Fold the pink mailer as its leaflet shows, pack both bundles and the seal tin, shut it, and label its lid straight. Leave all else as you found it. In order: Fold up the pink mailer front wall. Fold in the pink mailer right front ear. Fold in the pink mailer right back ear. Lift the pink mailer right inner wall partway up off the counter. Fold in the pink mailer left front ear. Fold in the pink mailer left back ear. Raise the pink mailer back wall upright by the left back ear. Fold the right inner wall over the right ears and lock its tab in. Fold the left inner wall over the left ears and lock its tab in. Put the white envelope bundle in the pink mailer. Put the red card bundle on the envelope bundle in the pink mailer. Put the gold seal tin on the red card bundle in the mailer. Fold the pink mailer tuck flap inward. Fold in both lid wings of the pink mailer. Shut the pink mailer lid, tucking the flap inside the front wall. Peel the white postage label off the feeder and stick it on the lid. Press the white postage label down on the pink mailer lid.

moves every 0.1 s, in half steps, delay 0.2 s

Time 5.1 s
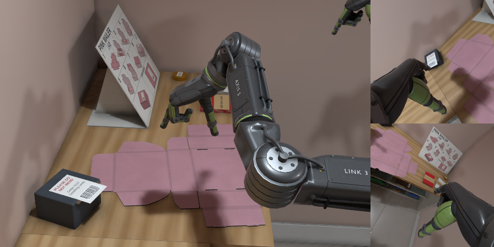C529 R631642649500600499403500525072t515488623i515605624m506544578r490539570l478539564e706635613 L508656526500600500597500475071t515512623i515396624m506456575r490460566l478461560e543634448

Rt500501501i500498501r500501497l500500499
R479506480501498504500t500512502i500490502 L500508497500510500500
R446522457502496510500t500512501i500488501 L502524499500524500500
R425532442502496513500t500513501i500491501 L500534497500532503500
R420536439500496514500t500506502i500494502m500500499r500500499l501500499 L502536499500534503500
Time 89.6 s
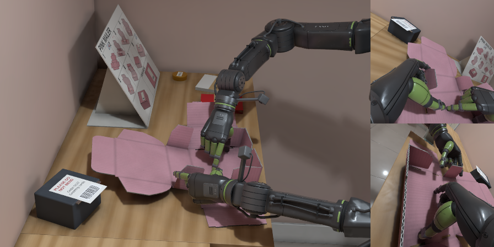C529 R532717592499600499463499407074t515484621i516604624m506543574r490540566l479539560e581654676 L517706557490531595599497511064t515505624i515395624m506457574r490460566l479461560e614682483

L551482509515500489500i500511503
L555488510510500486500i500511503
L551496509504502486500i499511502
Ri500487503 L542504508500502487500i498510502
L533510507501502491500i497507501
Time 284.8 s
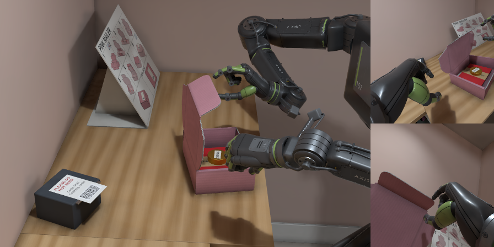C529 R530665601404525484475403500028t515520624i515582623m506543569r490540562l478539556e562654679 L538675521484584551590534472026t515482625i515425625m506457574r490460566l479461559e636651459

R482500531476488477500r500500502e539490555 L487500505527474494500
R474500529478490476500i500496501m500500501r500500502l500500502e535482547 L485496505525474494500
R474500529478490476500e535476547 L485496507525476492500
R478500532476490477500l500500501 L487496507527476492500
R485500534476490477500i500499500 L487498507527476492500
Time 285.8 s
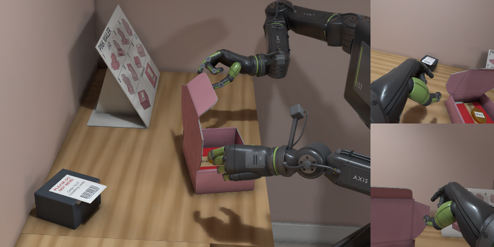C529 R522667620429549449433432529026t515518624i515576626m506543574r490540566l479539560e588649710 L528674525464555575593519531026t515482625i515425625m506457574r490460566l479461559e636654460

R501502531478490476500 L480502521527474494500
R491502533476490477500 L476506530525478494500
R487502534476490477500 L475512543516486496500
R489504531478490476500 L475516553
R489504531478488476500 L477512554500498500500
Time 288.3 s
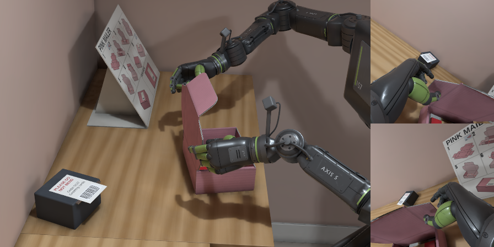C529 R505677617472538412405500530022t515521625i515572626m506543574r490540566l479539560e588649711 L517677543447537576582500557022t515479625i515428625m506457574r490460566l479461559e619677472

Rt500505500i500494500 Lt500495500i500504500
Rt499505500i500494500 Lt500495500i500504500
Rt499505500i500494500 Lt500495500i500504500
Rt500505500i501494500 Lt500495500i500504500
Rt500505500i501494500 Lt500495500i500504500
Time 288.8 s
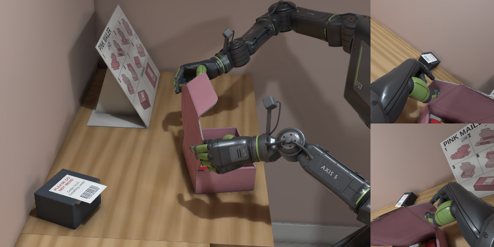C529 R506677617469538413406500533011t515528625i515564626m506543574r490540566l479539560e589650711 L517677543445537575581500559012t515472625i516433625m506457574r490460566l479461559e619678473

Rt500506500i501494500 Lt500495500i500504500
Rt500505500i500494500 Lt500495500i500505500
Rt500506499i500494499 Lt499499500i500505500
Rt500506499i500497499 Li500505500
Rt500504498i501494498 Lt500501499i501505500
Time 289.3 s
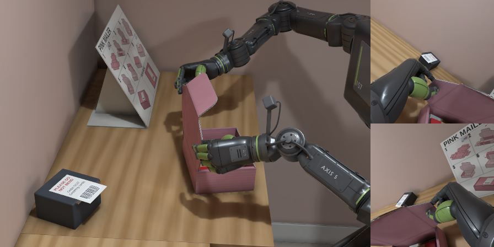C529 R506677617469538413406500533000t515536625i516555626m506543574r490540566l479539560e589650711 L517677543445537575581500559003t515465625i516439625m506457574r490460566l479461559e619678473

Rt501511496i502487496m500500498r500500498l500500498 Li501505500
Rt502518493i504480492m500500497r500500497l501500497 Li501505500
Rt503520492i504479491m500500497 Lt500497500i500502499
Rt503521492m500500497r500500497l501501497 Lt501490498i501508497m500500499r500500498l500499499
Rm500500497r500500497 Lt502482494i503514493m500500497r500500497l500500497
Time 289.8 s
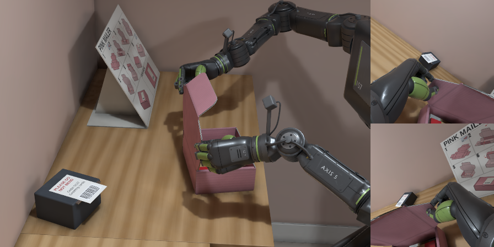C529 R506677617470538412406500533000t515538624i517551626m506543573r490540564l479539558e589650711 L517677543445537575581500559000t515466624i517446626m506457574r490460566l479461559e619678473

Rm500500497l500500498 Lt502480493i503517492r500500497
Rm500500497r500500497l500500498 Lm500500497r500500497l501500497
R502496498 L502496498i501517492m500500497r500500497
Ri503482492m500500497r500501497l500501498 Lm500500497r500500497l501499498
Lm500500497r500500497l500500498
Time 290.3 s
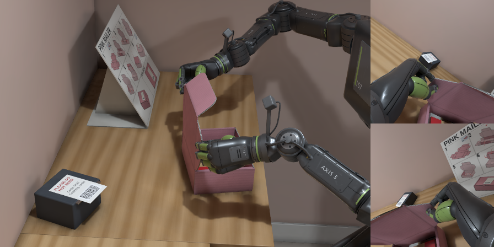C529 R506677617470538412406500533000t515538624i517550625m506543568r491540560l479540554e589650711 L517677543446537575581500559000t516461624i519449625m506456571r490460563l479461556e619678473

Ri503482492m500500497r499501498l500501498
Lt503483493m500500497r500499497l500500498
R504498501500506500500 L506498501500494500500
R512498499500516500500m500501499r500502499l500501499 L513500503500482500500m500500497l500499498
R518498500500524502500 L518500506500476500500
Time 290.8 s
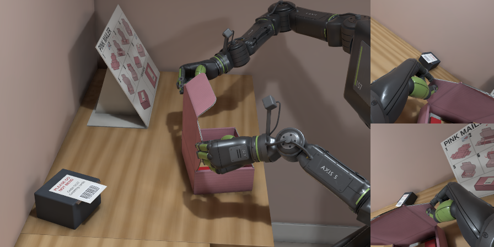C529 R506677616470538412406500533000t515538624i517550625m506543564r490541557l478541552e588650711 L517677543446537575581500559000t514461624i517449625m506456567r490460559l479461553e619678473

R520498498500524502500 L518500508500476500500m500499498r499499499l500499499
R518498496500524500500 L517500511500476500500
R519498494500524500500 L517500511500476500500
R524498488500528500500 L520500518500474500500i503517492r500498499l500499500
R531498483500532500500e467544462 L524500525500468500500
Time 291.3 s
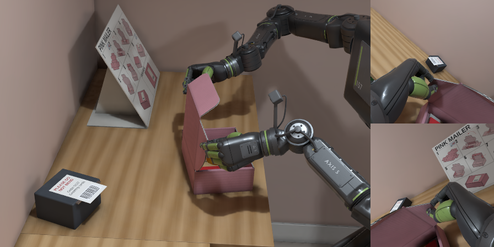C529 R509677617453538420414500550000t515538624i517551625m506544563r490543556l478542551e587653709 L520677544432538563568500574000t514461623i517448625m506455563r490459557l478459551e617686479

R536500478500532500500e465560453 L528502535500468500500
R537502471500528500500e462560441 L528502541500472500500t503485494i502519491
R536502467500524500500e463558437 L526504541500478500500
R535506463500520500500e469560433 L524506544500482500500i502518492
R535508463500518500500e476562432 L522512542500482500500
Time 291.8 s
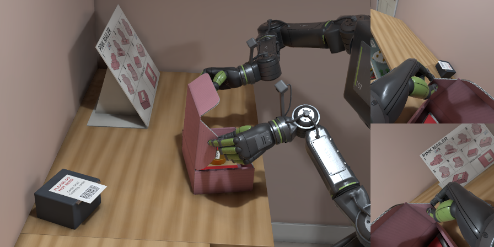C529 R516677614433538436431500572000t515540624i517552626m506544563r490543556l478542551e579664699 L525677549417538541544500590000t515459623i518447625m506455563r490457556l478458551e610696494

R533512464500516500500e486564429 L519516541500482500500
R532516468500514500500e496560439 L521520538500488498500e500530562
R530520477500508500500e509554457 L522524532500494498500e521538555
R529526481e521550475 L524528523e534538542
R528530488e528546489 L524534517e543536527
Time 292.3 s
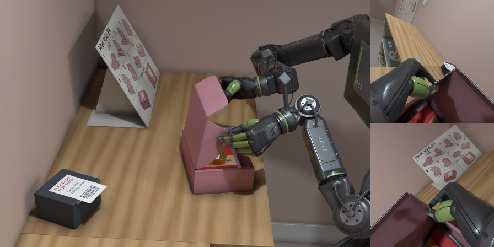C529 R524680607422537450446500584000t516538624i517552626m506544563r490543556l478542551e574680682 L531679558411537526527500596000t517462624i517448625m506455563r490457556l478458551e605702510

R527534492e534544496 L523538513e550534520
R523536493e539542499 L521540512500504498500e548526512
R519536494e541538501 L519540510
R513534495e540534503 L514538507
R511532495e536528504 L511534504
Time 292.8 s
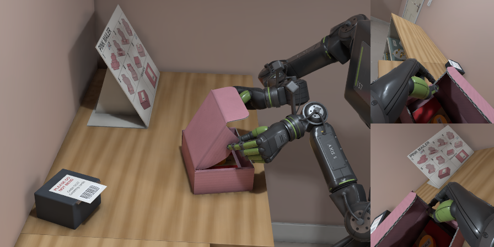C529 R531687607421537451448500585000t516538624i517553626m506544563r490543556l478542551e582693679 L538687560410536523525500597000t517462624i517448625m506455563r490457556l478458551e616712517

R507526494e530520504 L507528505t499482493
R503520495e519512502 L503520505
Re508504500
R500506492t504519492i503478490m500501500 L499508504
hold
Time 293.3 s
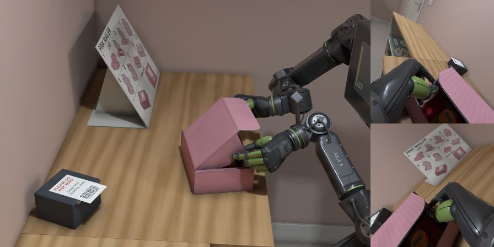C529 R534693607421536451447499585000t515539624i517553626m506544563r490543556l478542551e591700680 L541693560410536523525500597000t516462624i516447625m506455563r490457556l478458551e622713515

hold
Rt503516494i502482492
Rt501506498i500493498
R501502494t500499500i500501500e510508498
Rt500497500i501503500
Rt500495500i500507501
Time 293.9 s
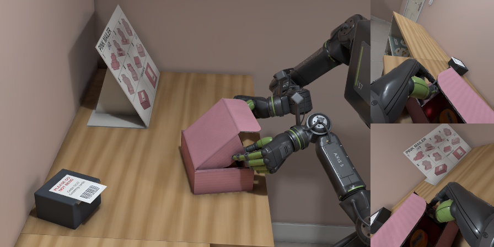C529 R534694607421537451447500585000t516538624i517555626m506545563r490543556l478542551e591700680 L541694560410536523525500597000t516462624i516447625m506455563r490457556l478458551e622713515

Rt499485500i499518500m500499505r500499502l500499501
Rt499474499i498531496m500500506r500498506l501498505
R500500498500500500500t499482500i498530493m500500506r500499505l500498504
R500500498t500491500i499517496m500500505r500499503l501498504
Ri499500501m500499505r500498504l500499505
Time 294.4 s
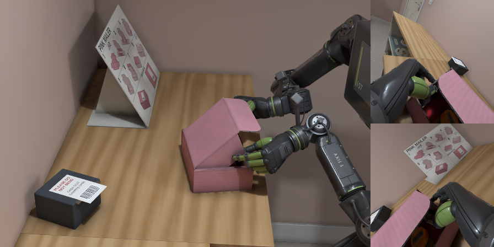C529 R534694607422537450446500584028t515518624i516576625m506545568r490541560l478540554e592701680 L541694560410536523525500597000t516461624i516447625m506455563r490457556l478458551e622713515

Ri500492503m500499504
R504498501m500500502
R507496505m500500502r500500502e515508501
R512492509r500501501e527514502
R518490516r500501501l501500500e534516507
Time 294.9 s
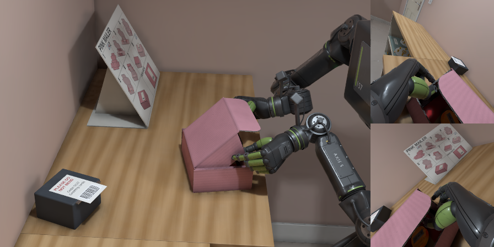C529 R534694607422537450446500584033t515514624i515580625m506544574r490539564l478539559e593701679 L541694560410536524525500597000t515461624i517447625m506455563r490457556l478458551e622713515

R525486527e538514516
R523484540e542508530
R497486552503498505500
R466488557509496510500
R449482536517490513500
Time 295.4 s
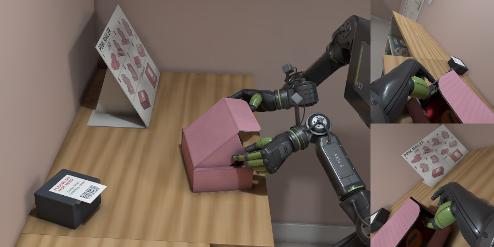C529 R539691614422537450446500584033t515514624i515579625m506544575r490540566l479539559e602704683 L541694560410536524525500597000t515461624i517447625m506455563r490457556l478458551e622713515

R446472508525484511500t500501500 Lt499482493
R451464493528482506500
R460460488530480504500e460452521
R473456492529478502500
R484454493529478500500
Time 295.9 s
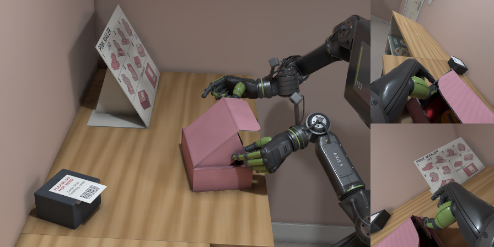C529 R526685620426541447436479574033t515514624i515579625m506544575r490540566l479539559e599693695 L541694561410537524526500597000t515462624i517448625m506455563r490457556l478458551e622713516

R492452492528476498500
R498452490528476496500
R505454485527476494500
R510458479527476494500
R512464473527478494500
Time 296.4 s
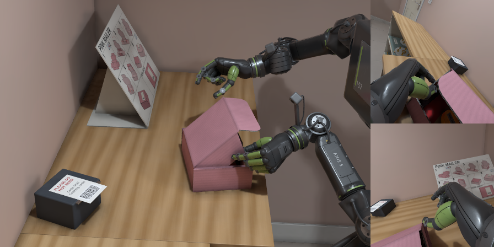C529 R523673618439557445422464550032t515514624i515579625m506544575r490540566l479539559e591679701 L541694561410537524526500597000t515462624i517448625m506455563r490457556l478458551e622713515

R515468466527478494500
R518470461527476492500
R518474461527476492500e458464479
R519478459527478494500e456466471
R521482456527478494500e457470463
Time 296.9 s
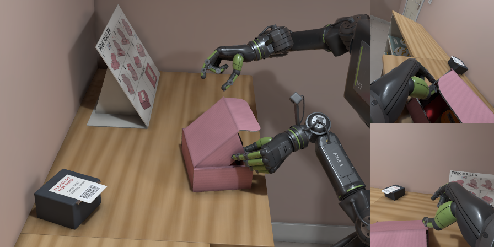C529 R527665610455574451411460521032t515514624i515579625m506544575r490540566l479539559e582669699 L541694561410537524526500597000t515462624i517448625m506455563r490457556l478458551e622713515

R524484452527478494500e455474455
R523488450528478496500e455470455
R523490448528478496500e456460452
R521494446527478494500e459458448
R519500438527478494500
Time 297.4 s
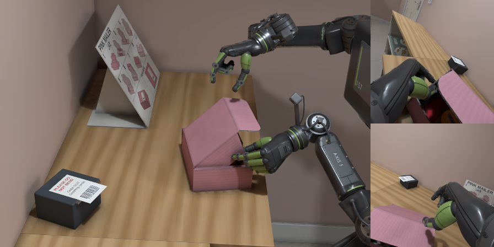C529 R533661598469588464407463491032t515514624i515579625m506544575r490540566l479539559e569661688 L541694561410537524526500597000t515462624i517448625m506455563r490457556l478458551e622713515

R519510432527478494500
R516518425527478492500
R515526421527478492500
R520540426523480491500
R525554437519482492500
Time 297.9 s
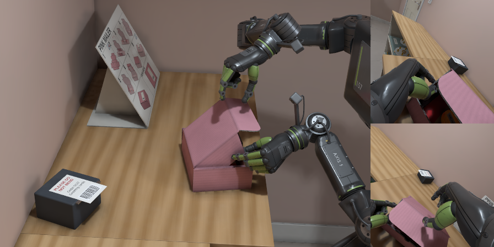C529 R538664580481597483410476464032t515514624i515579625m506544575r490540566l479539559e558653670 L541694561410537524526500597000t515462624i517448625m506455563r490457556l478458551e622713516

R516550462509488496500
R505538487
R502522502498500502500
hold
Rt500499500
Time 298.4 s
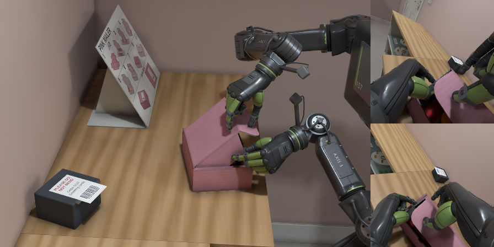C529 R542677569487599493414485452032t515515624i515579625m506544575r490540566l479539559e556655657 L541694561410537524526500597000t515462624i517448625m506455563r490457556l478458551e622713516

hold
Lt500485494i502513494
Lt500494498i501505498
L502498500t500501500i500499500
L504498499t500503500i500497500
L508496498t500505500i500495500
L518492496t500516500i499482500m500500502r500501502l500500502
L526488490t500528500i499473500m500501507r500502506l500501503
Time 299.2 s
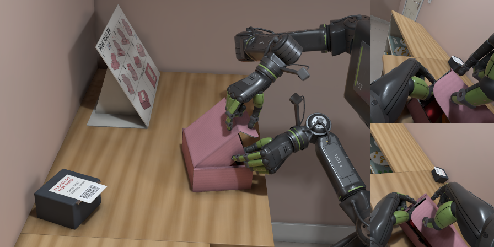C529 R542677569486599492414484452032t515514624i515579625m506544575r490540566l479539559e556656657 L541695561410537524526500596000t515464624i517446625m506455563r490457556l478458551e622713515

L533484482t500529500i499468500m500501505r500501504e527506492
L535484472t500519500i499479500m500500506r500503504l501502505e541508491
L521484458496506501500m500500505r500502504l501501503e537498465
L501488449494512499500m500500505l500500503e524480433
L481494451489520498500l500500502
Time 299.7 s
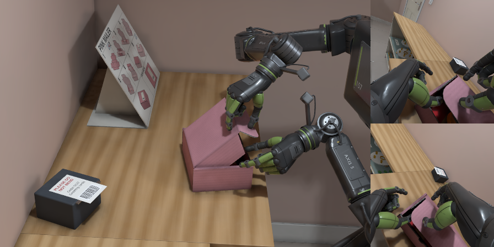C529 R542677569486599492414484452032t515514624i515579625m506544575r490540566l479539559e556656657 L548692556411537525527500596046t515495624i515411625m506456569r490459561l478460555e629715513

L470498460485528499500r500500502
L473500463485532497500r500499501
L483500463485532497500r500499501l501500501
L494500462483532498500r500499501
Rt500501500 L502502463483532498500e536416414
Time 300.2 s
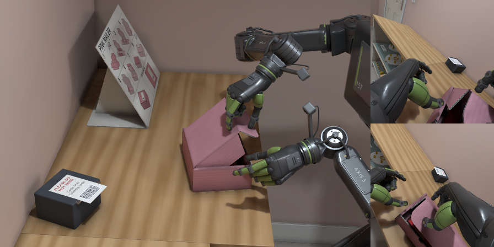C529 R542677569486599493414484452033t515513624i515579625m506544575r490540566l479539559e556656657 L543691545418542539547509588050t515498624i515409625m506456574r490461565l478460559e634704491

L509500469483530498500e536412422
L517500478483530498500l500501500e535414437
L522500489485532497500e532420450
Rt500502500 L522502497485532497500e524428462
L502502502483532498500
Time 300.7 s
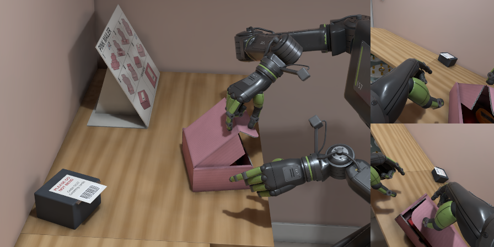C529 R542677569486599493414484452033t515513624i515579625m506544575r490540566l479539559e556656657 L544693536433551554571521568050t515498624i515409625m506456574r490460566l479461559e643682469

L480502501483532498500
L469502497483532498500
Rt501502500 L467502497485532497500
L467502497485532497500
L467502499483532498500
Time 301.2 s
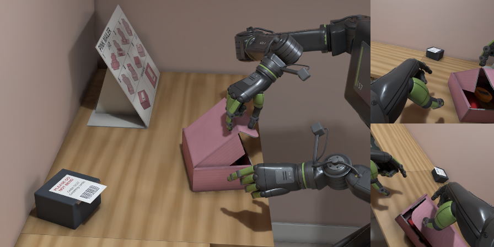C529 R542677569486599493414484452033t515514624i515579625m506544575r490540566l479539559e556656657 L544695536453562563588527539050t515498624i515409625m506456574r490460566l479461559e643668462

L469500501483530498500
L469500501485530497500
L474500502487528499500e449446501
L478498501490522500500
L481498498489518498500
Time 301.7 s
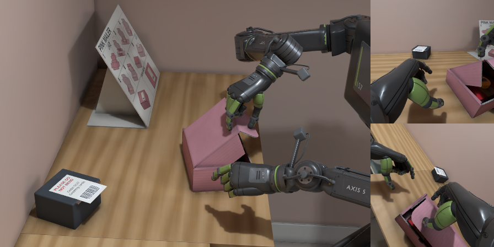C529 R542677569486599493414484452033t515514624i515579625m506544575r490540566l479539559e556656657 L535697535474572564596528507050t515498624i515409625m506456574r490460566l479461559e632658461

L479500499487520497500
L474500502485526499500
L471502507485530499500
L468504511485532497500
L462510523485530497500
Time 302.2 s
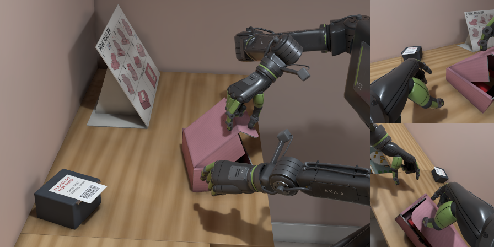C529 R542677569486599493414484452032t515514624i515579625m506544575r490540566l479539559e556656657 L529698534488580559595526484050t515498624i515409625m506456574r490460566l479461559e621650463

L457522547487524499500
L459530565492516500500
Rt501502500 L472530568e445510539
L489528560
L507516541
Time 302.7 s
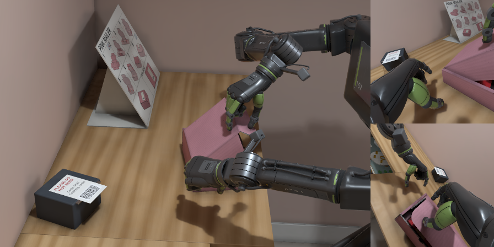C529 R542677569486599493414484452032t515514624i515579625m506544575r490540566l479539559e556656657 L518703543504586551588521458050t515498624i515409625m506456574r490460566l479461559e604656473

L518508525
L512500509
Rt500502500
L502498502
hold
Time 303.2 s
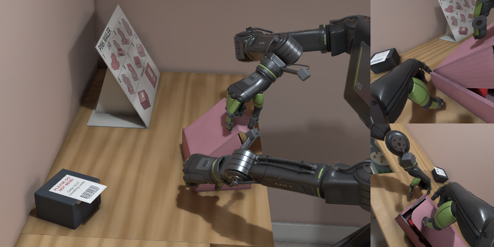C529 R542677569486599493414484452032t516515624i515579625m506544575r490540566l479539559e556656657 L519708553504586551588521458050t515498624i515409625m506456574r490460566l479461559e600656476

L501498504500502500500
Rt499502500 L498498511500504500500
R501502504 L498498517498506500500
R499508515497506505500t499501500e503502514 L498498519498506500500
R499514521494510512500 L498496517500504500500
R504520518488506521500
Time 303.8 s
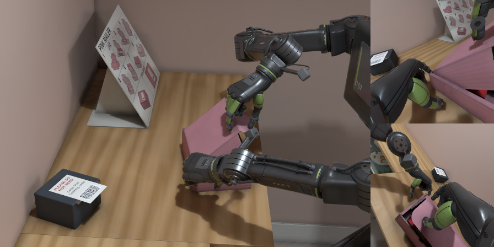C529 R542677569486599493414484452032t516515624i515579625m506544575r490540566l479539559e556656657 L519708554505586550587521456050t515498624i515409625m506456574r490460566l479461559e598657477

R507522511486502528500
R503520505486500528500
R499518504487500523500t498500500
R497520503490500519500t498500500
R494520501494500512500
